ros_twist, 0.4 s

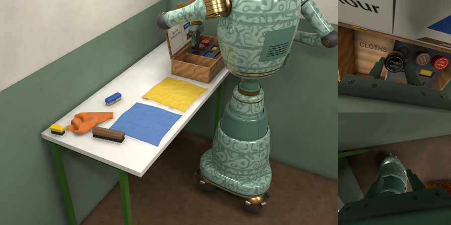R 106 -291 32, 0 0 -100, -77 -64 0, 64. L 408 120 146, 0 0 -100, 57 -82 0, 53. Base. Camera -1387 1198 1075, 73 -37 -57, -45 -89 0

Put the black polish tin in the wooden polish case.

right_twist: {linear: {x: 0.000, y: 0.000, z: 0.000}, angular: {x: 0.00, y: 0.00, z: 0.00}}
right_gripper: {position: 0.064}
left_twist: {linear: {x: 0.050, y: -0.051, z: -0.010}, angular: {x: 0.00, y: 0.00, z: 0.00}}
left_gripper: {position: 0.043}
cmd_vel: {linear: {x: 0.000, y: 0.000}, angular: {z: 0.000}}
